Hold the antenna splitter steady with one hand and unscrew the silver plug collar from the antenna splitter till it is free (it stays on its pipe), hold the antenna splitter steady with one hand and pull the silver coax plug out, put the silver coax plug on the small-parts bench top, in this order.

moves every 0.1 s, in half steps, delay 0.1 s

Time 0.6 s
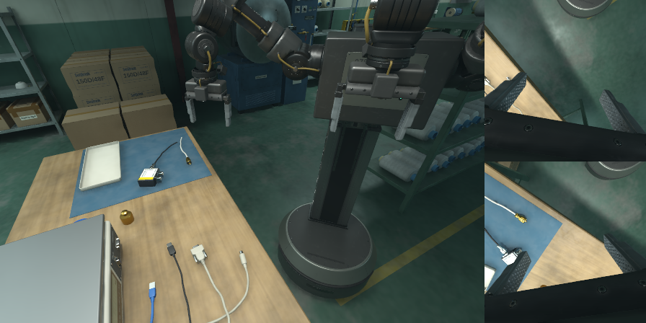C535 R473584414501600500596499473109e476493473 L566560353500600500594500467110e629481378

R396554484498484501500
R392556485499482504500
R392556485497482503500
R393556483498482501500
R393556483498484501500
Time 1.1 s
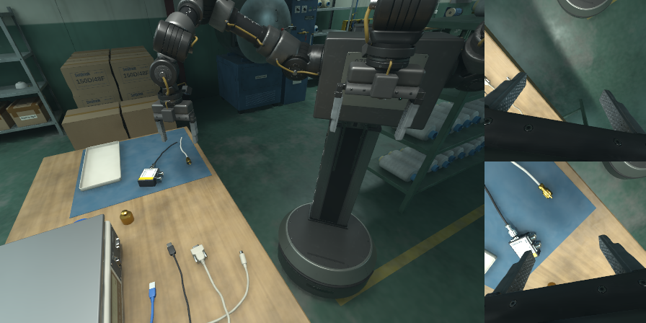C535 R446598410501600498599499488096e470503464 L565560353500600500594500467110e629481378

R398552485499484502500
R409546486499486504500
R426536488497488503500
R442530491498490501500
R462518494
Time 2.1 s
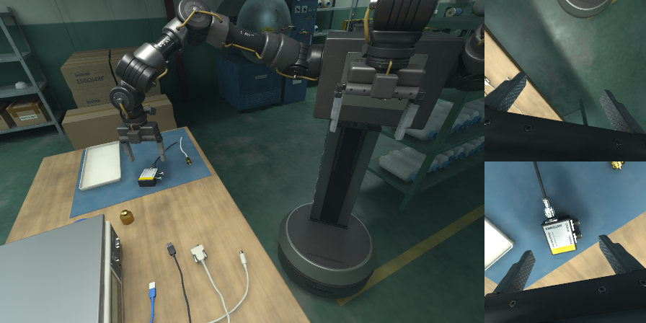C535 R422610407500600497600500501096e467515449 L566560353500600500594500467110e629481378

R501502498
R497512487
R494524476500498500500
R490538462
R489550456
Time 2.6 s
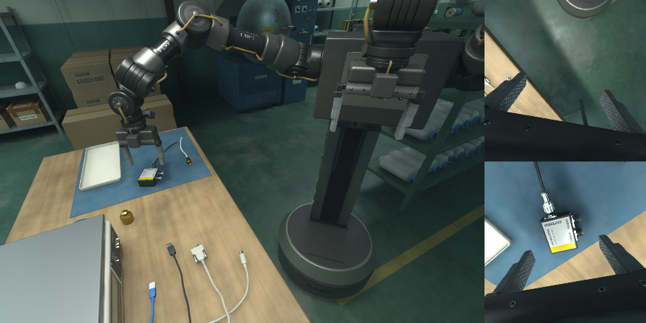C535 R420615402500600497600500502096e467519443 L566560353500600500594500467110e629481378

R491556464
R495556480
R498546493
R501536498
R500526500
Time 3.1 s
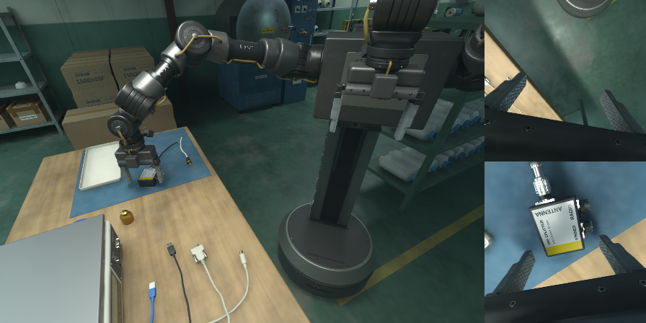C535 R419628397500600498600500502096e466529436 L565560353500600500594500467110e629481378

R500518500
R500508500
hold
R502500501
R502500501500498500460
R500500500500498500460
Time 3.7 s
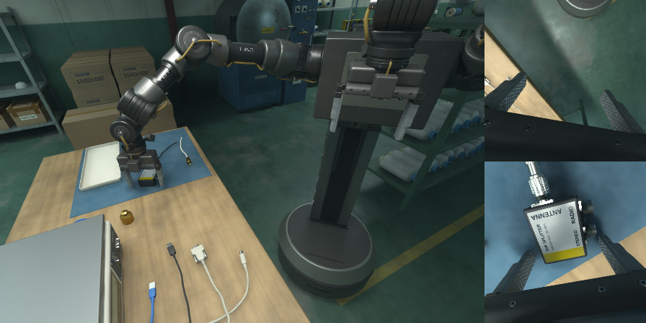C535 R419630397500600497600500502096e466531436 L565560353500600500594500467110e629481378

R500500500500500500460
R500498500500500500460
R500498500500500500460
R500498500500500500460
R502500501500500500460
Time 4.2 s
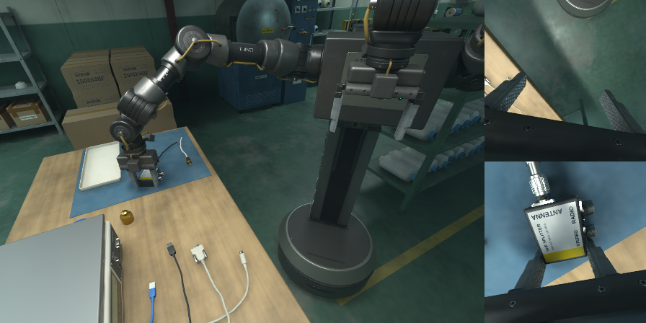C535 R419630397500600497600500502056e466531436 L565560353500600500594500467110e629481378

R502500501500500500460
hold
R500500500500500500490
R500500500500500500490
R500500500500500500490
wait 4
R502484501 L500500500504490507500
R505466503 L498502499510478517500
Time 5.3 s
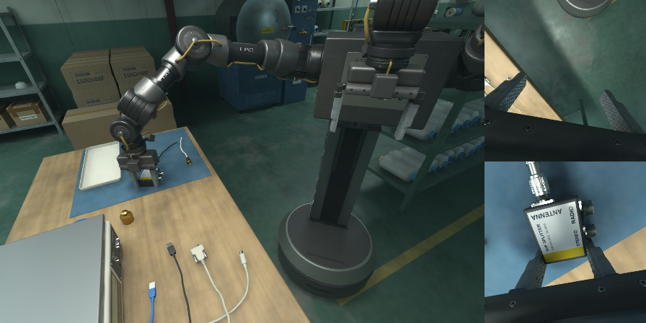C535 R419630397500600497600500502055e466530436 L565560353500600500594500467110e630481377

R511442505 L498502499518466526500
R518422503 L501502498522460533500
R528406497499494502500 L501500498526454536500
R538402490499488504500 L498500499529452537500
R554412475497480505500 L496500499534452534500
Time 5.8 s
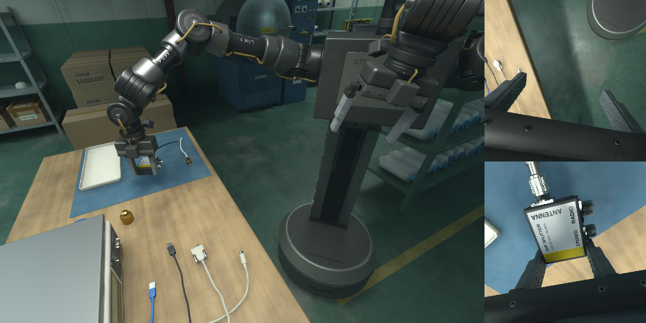C535 R423613397499600496600501505055e468515442 L564561352473595513596527503110e650489355

R568424463496472507500 L494500498539454533500
R578436451494466509500 L495498497543456532500
R580442449493464511500 L497498497545458533500
R583444448493462511500 L499498498548462530500
R583442448493462511500 L499496498552464529500
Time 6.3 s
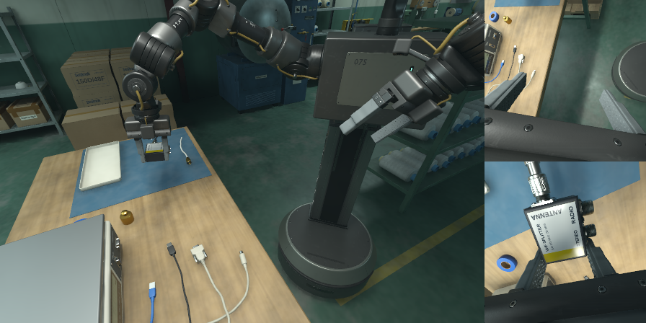C535 R441595386493599490595510531055e475500446 L563561352440575527575542551110e671510338

R583446448493464511500 L499494498553468527500
R583446448493464511500e521470499 L499496498555470527500
R586450449491462510500e512484503 L501496498557474526500
R588454451489460511500e509486505 L501496496562478525500
R593460455486458513500e505492505 L501494496562482525500
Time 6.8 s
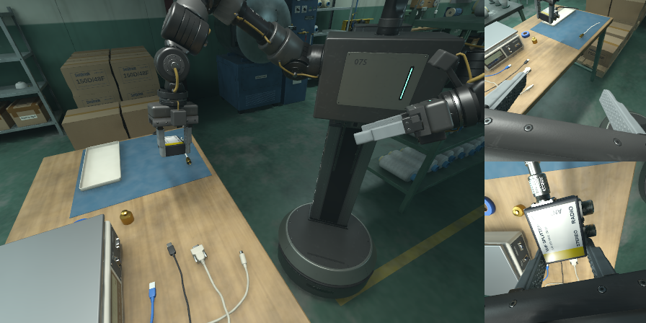C535 R463582373488597479578522559055e480493446 L563560351417543537549521585110e685537331

R597464456484458514500e505490505 L501492496562484525500
R600468459480456513500 L503494497564490524500
R604470462477456515500 L503494497564494524460
R606472467476456512500 L505494497564498524460
R608470469474456512500e498504501 L505492497564502524460
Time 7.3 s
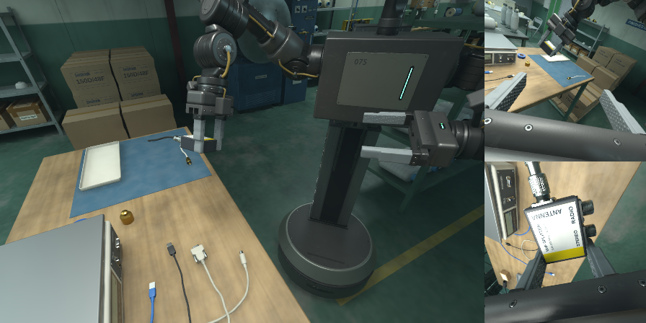C535 R488574362487590459546542578055e482489447 L563558350409503540539478590110e691564333

R607468473472456511500e491510502 L505494495564506524460
R608470477470456511500e497506497 L503494495564510525460
R609470480471458509500e501500496 L505494495562514525460
R612470485469458506500 L507494496562518525472
R611468487467456506500 L510494494559524526500
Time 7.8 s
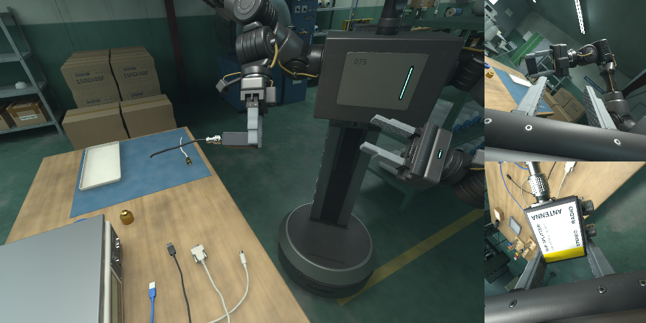C535 R516566355500576435511565575055e482490446 L565556348415463537553442562040e687590341

R610468490466456503500 L510496494559526528500
R609470494465458499500 L510496494557530528500
R608470498466458497500 L510496494555532527500
R609470503466458497500 L512496493550536528500
R611468505464458494500 L512498493548538530500
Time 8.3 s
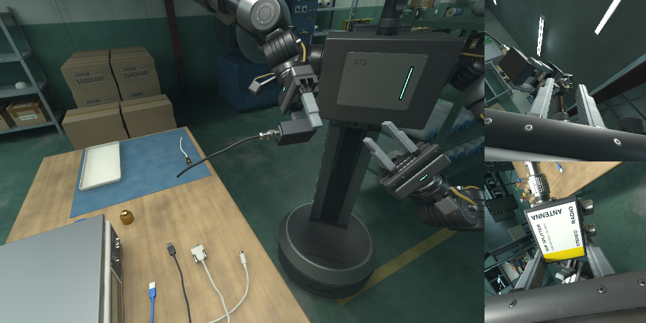C535 R544558353527554420485584552055e479495442 L568555346436428529577437513034e673612355

R610468507465458491500 L513498491544540530500
R608470508466458489500 L513498491543544532500
R601470511466458487500 L513498491539544533500
R596470512467460485500e488576445 L512500493532544534500
R584474512473466484500e502554447 L512500493527540530500
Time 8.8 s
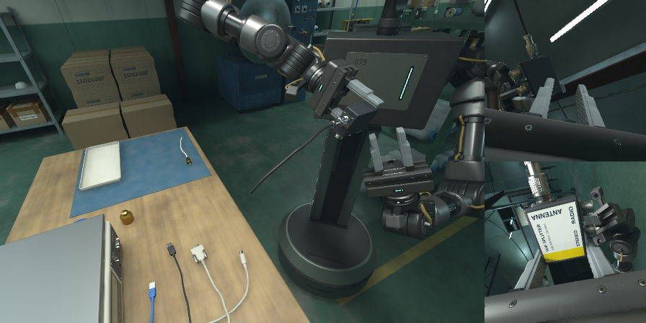C535 R572551355559526424479596517055e475511430 L571555344468407515585464462034e653624373

R572478511477470485500e510540449 L512502495522534527500
R556482509482476489500e511528459 L512500495517526521500
R544486506486482492500e513516466 L504500499513520514500
R522494502493490496500e512508480 L502498499506510508500
Re504502493
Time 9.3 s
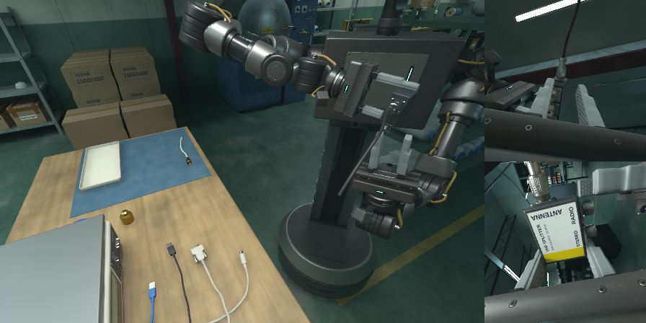C535 R587546357576508435487599497055e478516420 L573555342488401505577488437034e641626384

hold
hold
hold
L498484501
L495466503
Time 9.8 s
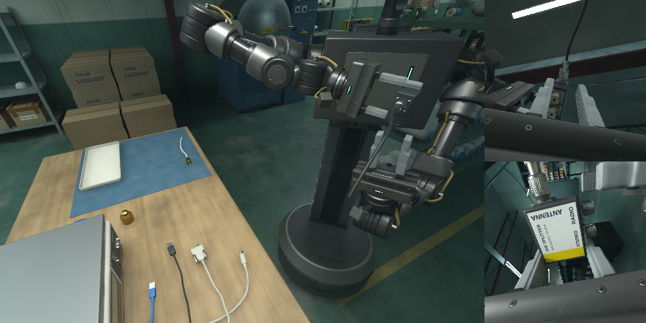C535 R587546357576508436487599497055e478517420 L573554342489401505577489437034e641626384

R500500500498500499500 L495452505500502500500
L495450505
L495456503
L495462503
L498472501
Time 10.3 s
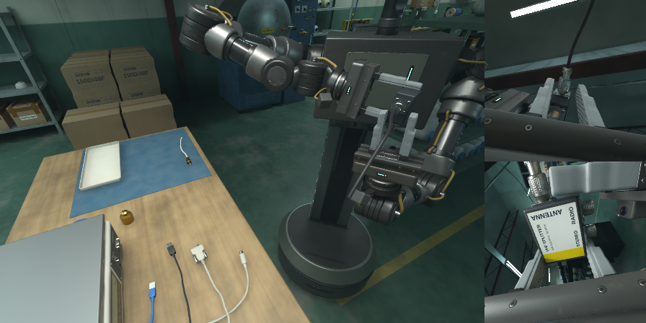C535 R587546357576507436488599497055e478517420 L571543343489401505576489436034e639623381

L498478501500502500466
hold
hold
hold
L502500501
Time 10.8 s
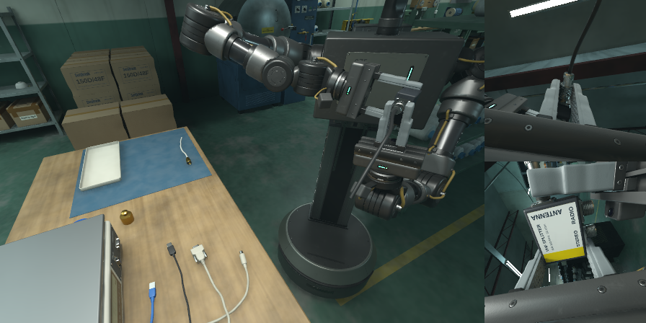C535 R587546357577507436488599497055e478517420 L571540343489401505576489435017e638623380

hold
L502500501499498498500
L499500502486496484500
L498500501470494465500
L499498502453492444500
L499500502442492430500
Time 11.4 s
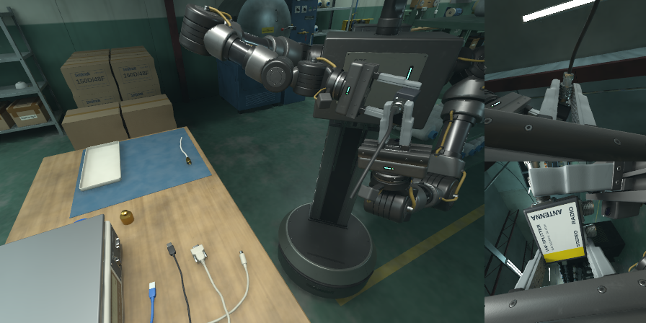C535 R587546357577507436488599496055e478518420 L570540344473405518574468440018e653618365

R502498501 L499502504435490425500
L497504505432490422500
L495504505432490422500
L497506503434490422500
L499506502434488422500
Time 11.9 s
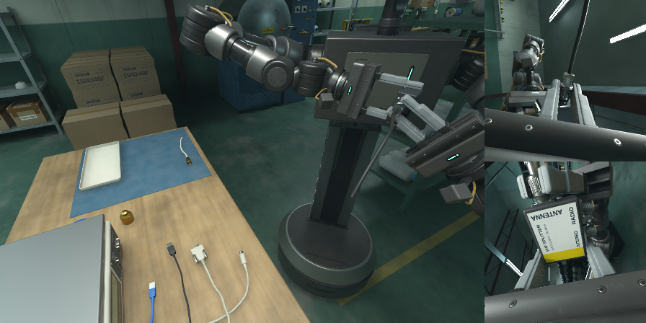C535 R588546357577507437488599495055e478518420 L569541345424464554533407484017e684577335

L502506499435488420500e532270465
L502504499433490420500
L501504498435490420500
L500502500434488422500
L502502499434488422500
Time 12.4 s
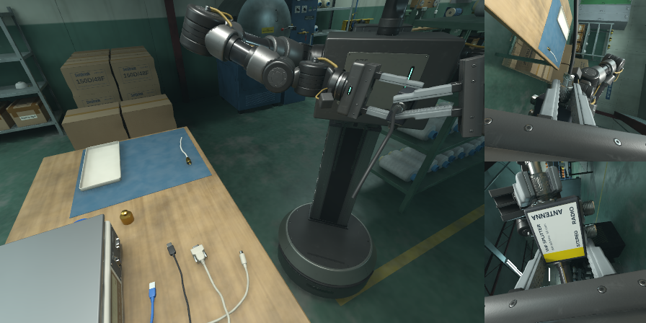C535 R588546357576506436488599495055e478518420 L570543344424550541466415541017e681520335

L505500497436490423500
L505500497439490427500
L504498499448492440500e378376612
L502496501461494454500e404410602
L502496501480496476500
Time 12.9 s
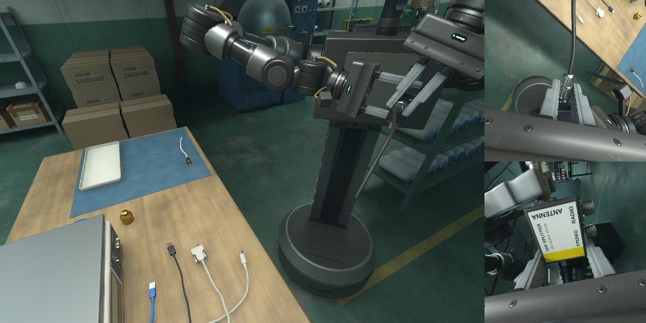C535 R587546357576506436487599495055e478517420 L571544343469595496428479566017e653484360

hold
L502498499500500500500
hold
hold
hold
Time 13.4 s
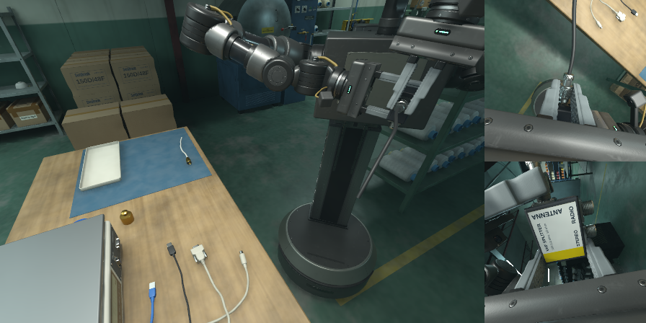C535 R588546357576507436487599495055e478517420 L571544342475596489425488565017e650482363

hold
L502500501
L502500499
hold
hold
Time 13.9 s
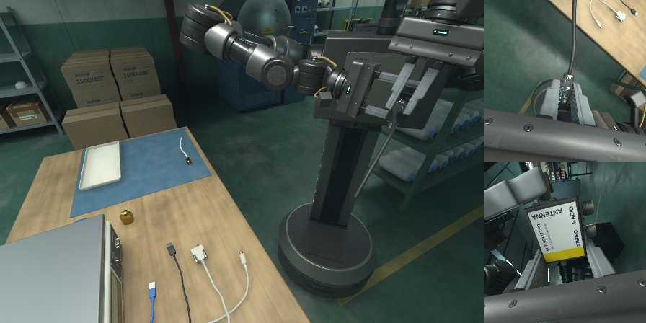C535 R587546357576507436487599495055e478517420 L571544343475596490425488566017e650482362

hold
hold
hold
hold
L500496500500500500512
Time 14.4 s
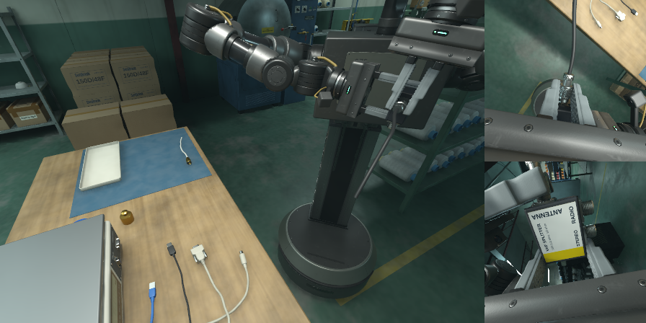C535 R587546357576507436487599495055e478517420 L571544343475596490425488566017e650482362

hold
hold
L501498502
L501502502505500505500
L499502502517504521500
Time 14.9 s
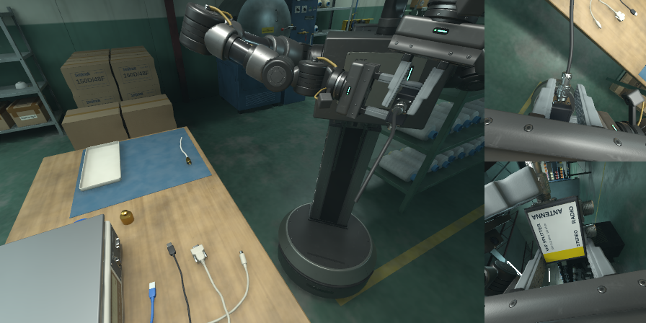C535 R587546357576507436488599497055e478517420 L571544343474596490426487566029e651482362

L498500501535508540500
L500500500552510560500
L502498501565510574500
L502496501569510581500
L499494502569510583500
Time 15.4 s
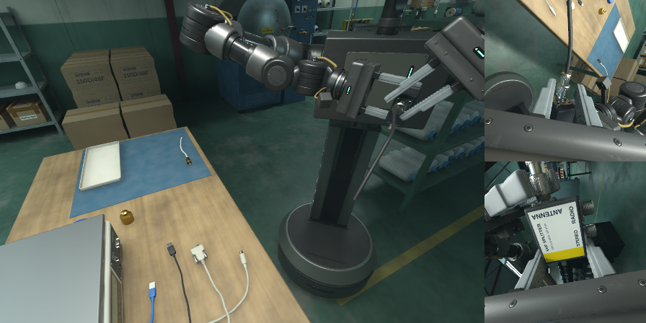C535 R588546357576507436488599497055e478517420 L570543344432565532454427550029e679513337

L497494503569510583500
L499492504571512581500
L501494502571512583500e512736508
L502494501571512583500
L502494501571510583500
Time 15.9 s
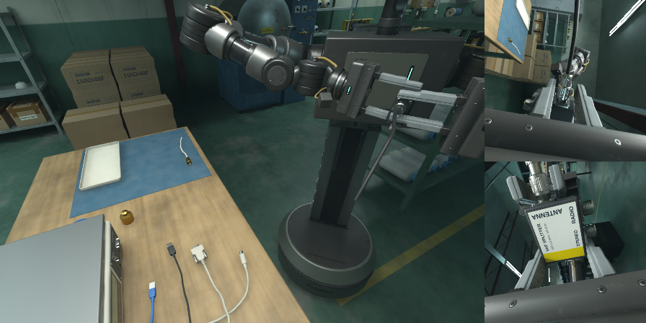C535 R588546357576507436488599497055e478517420 L570542344419480555521402495029e687570333

L502494499571510583500
L502496499571510583500
L504498499569510583500
L505498497565510575500
L504500499556508567500
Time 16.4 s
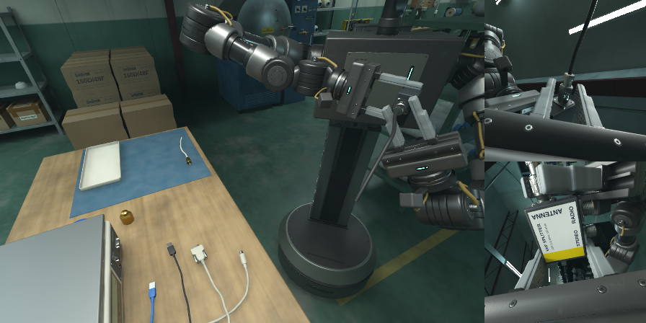C535 R587546357576507436488599497055e478517420 L571540343463410526570456445029e657616361

L504500499542506551500
L504500499530504535471
L502500499516502517500
hold
hold
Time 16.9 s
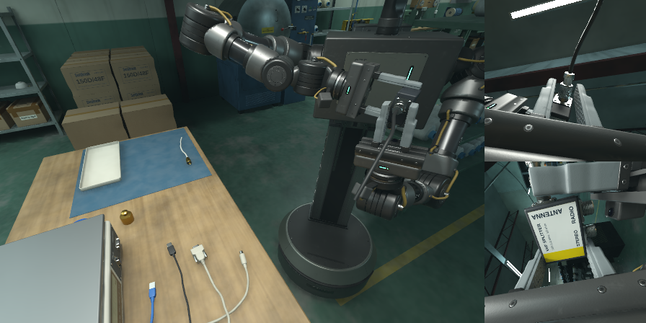C535 R587546357576507436488599497055e478517420 L571540343489401504576489436018e639622379

hold
hold
L499500502495500497500
L499498502482498481500
L499498502467496462500
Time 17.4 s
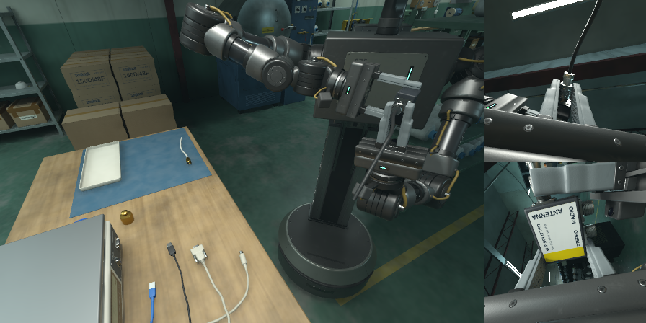C535 R587546357576507436488599496055e478517420 L571540343483402509575481437017e643621375

L499500502451492443500
L497502503440490430500
L497502505434490422500
L497502505432490422500
L497504505432490422500
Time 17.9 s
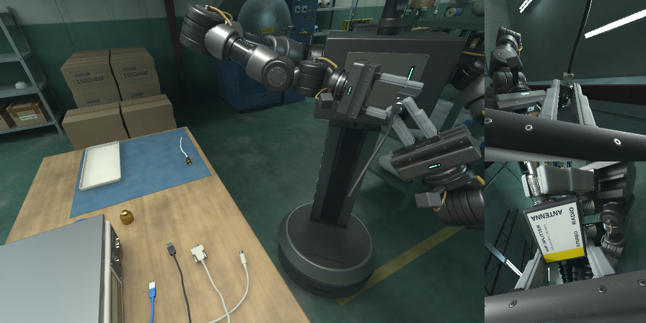C535 R588546357577507437488599495055e478518420 L570541344433444548548417470017e678594342

L497504503434488422500
L499506502434488422500
L500506500434490422500
L500504500435490420500e485268500
L501504498435488420500
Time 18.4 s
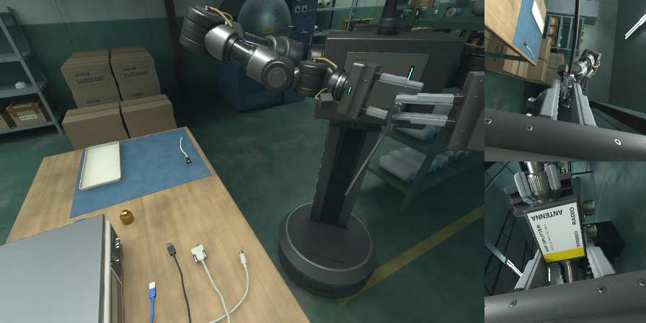C535 R588546357577506436488599495055e478518420 L570543344418530549483406528017e687539331

L502504499434488422500
L502502499436490423500
R499500502503500503500 L502502499436490423500
L502502499440490430500
L502498499451492443500
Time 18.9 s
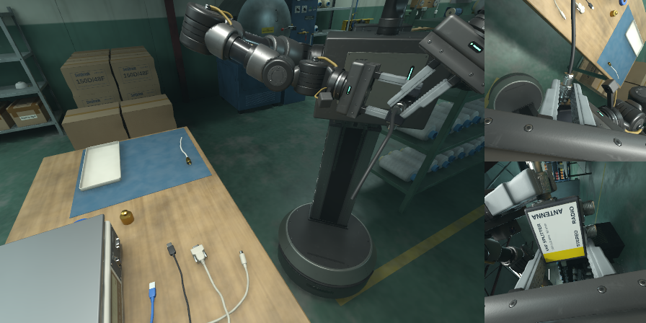C535 R587546357576508435487599497055e478516420 L571544343458591506432464564017e662490351

L502498501465494460500
L502500499483498479500
hold
hold
hold
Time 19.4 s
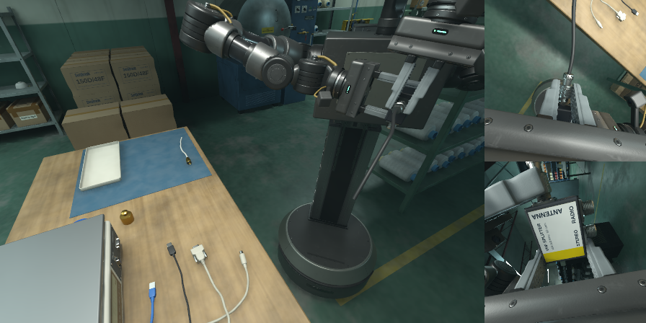C535 R587546357576508436487599497055e478516420 L571544342476596490425488566017e650482362

hold
L497498505500500500512
R500500500501498498500
R502500499
hold
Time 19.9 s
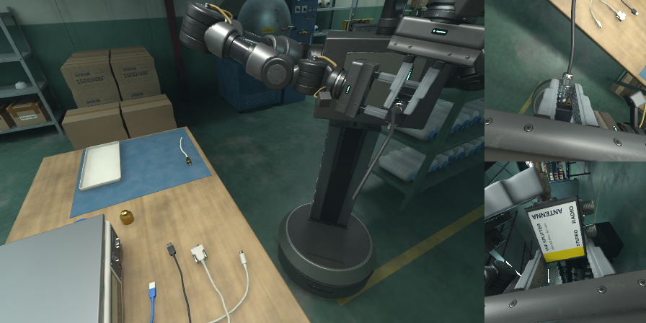C535 R587546357577508436488599497055e478517420 L571544343476596490425488566029e650482362

hold
L499500502511502513500e533512476
L497500503525506530500
L500502500544508551500
L502500499560510570500
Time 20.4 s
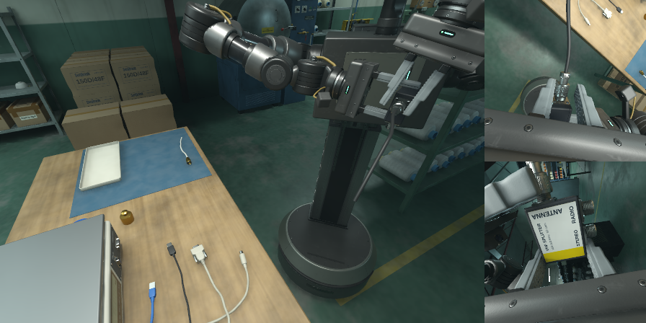C535 R587546358577508436488599497055e478516420 L570544344458591506432464564029e662490352

L502498499567510580500
R502500499498500499500 L500494500571510583500
L497494503571510581500
L497492503569512581500
L499492502571512583500e529734493
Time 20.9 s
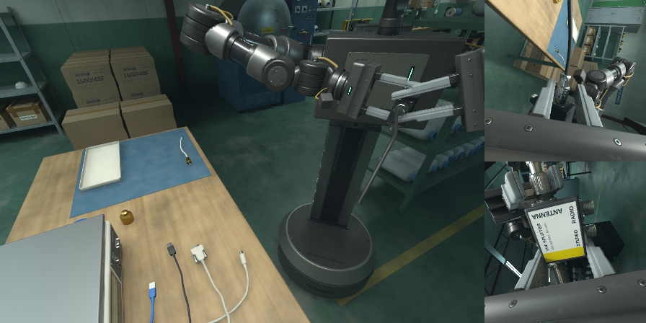C535 R587546357577507436488599497055e478517420 L569543344418526550485404525029e687541331

R500498500 L504492499571510583500
L504494499571510583500
L504496501570510585500
L502496501570510585500
L502496499571510583500
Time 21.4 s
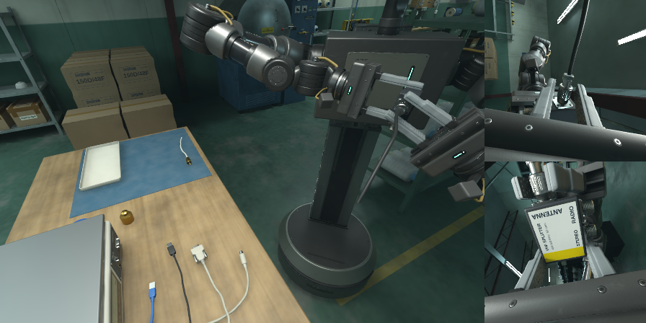C535 R588546357577507436488599497055e478517420 L570541344436438546551421466029e676597344

L505498497568510578500
L507500496561508573500
L505500497550506559500
L502500499538506543471
L502500499522504525500
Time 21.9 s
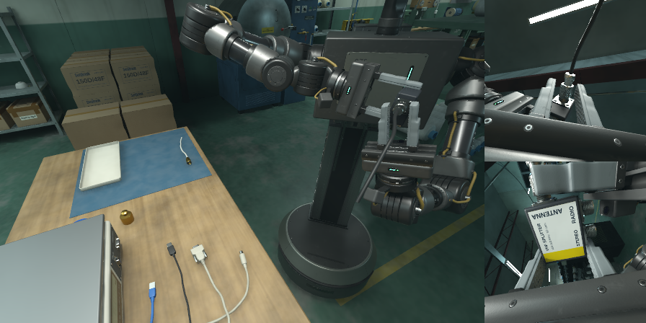C535 R587546357577507436488599497055e478517420 L571540343484402508576482437029e642621375

hold
hold
hold
L499500502491498489500
L497500503476496473500
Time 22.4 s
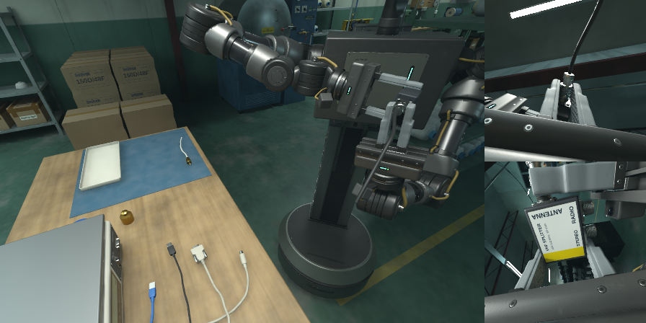C535 R587546357577507436488599497055e478517420 L571540343486401506576485436017e641622377

L497500503457494451500
L499500502443492435500
R504500499499502502500 L499502502435490425500
L497502503434490422500
L494504507434490422500
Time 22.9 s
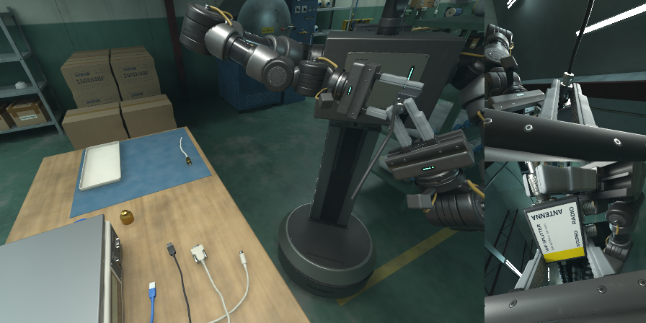C535 R588546357577507436487599496055e478517420 L570541344437436545553423464017e675598344

L495504505434488422500
L498506501434488422500
L500504500434488422500
L500504500434490422500e508270488
R498498501502502501500 L500504500434490422500
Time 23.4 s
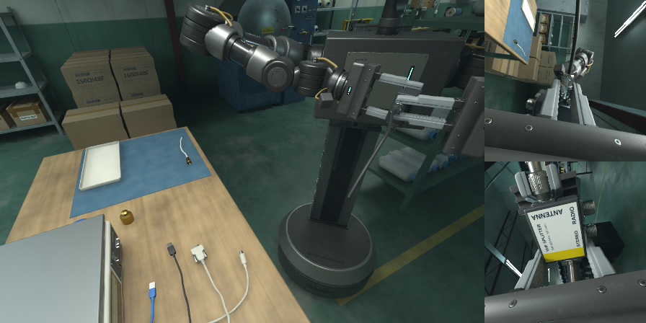C535 R588546357576507436488599496055e478518420 L570543344417521552490403523017e688544331

L501504498434488422500
R498500501504500501500 L502504499436488423500
R499500502 L502502499438490423500
L502500499437490425500
L502500499445492435500
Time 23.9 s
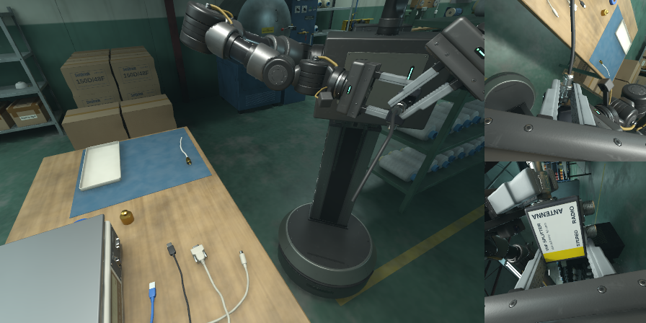C535 R587546357576508435487599497055e478516420 L571544343453587511435457562017e665493349

L502498501456494449500
L502498501475496470500
L502498501491500489500
L502500499
hold
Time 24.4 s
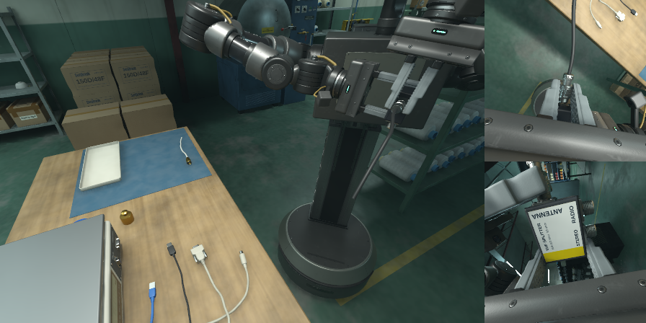C535 R587546357576508435487599497055e478516420 L571544342475596489426488566017e650482363

hold
L497496505500500500500
L497498503500500500512
L499498502
L502498501
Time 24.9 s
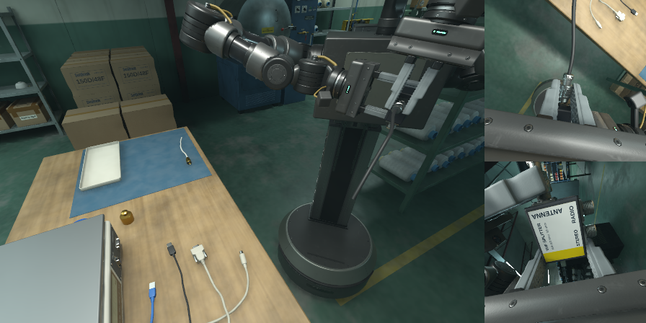C535 R587546357576508435487599497055e478516420 L571544343475596490426488566025e650482363

hold
R500498500498500499500 L499500502505502505500
L497502503518504519500
R500498500 L498502501535506540500
L501502498552508560500
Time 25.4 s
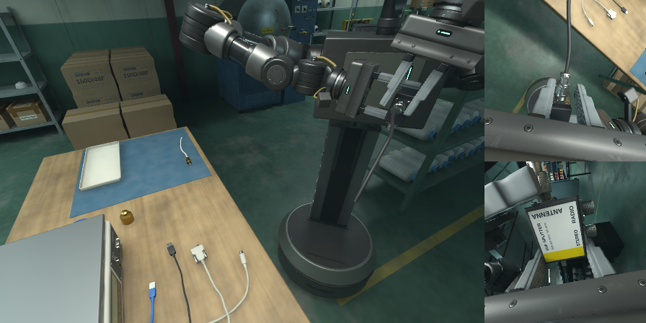C535 R587546358576507436488599497055e478517420 L569544344462593502430470565029e659488354

L502498499565510575500e643654385
L502496501569510581500
L501494504571510583500
L497492505569510583500
R497498503498500499500 L499492502571512583500
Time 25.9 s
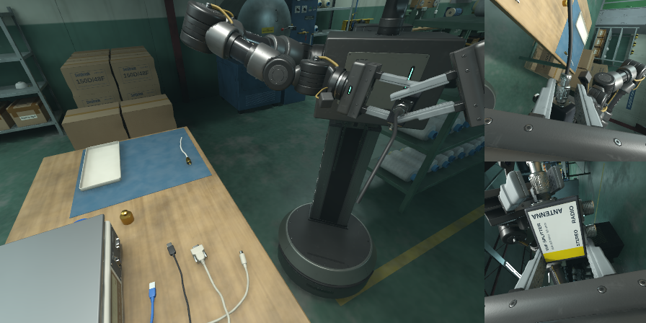C535 R587546357576508436487599497055e478516420 L569543344419534547479407531029e687535332

L502492501571512583500
L502496499571512583500
L502494499571510583500
L502494499571510583500
L504496501571510583500
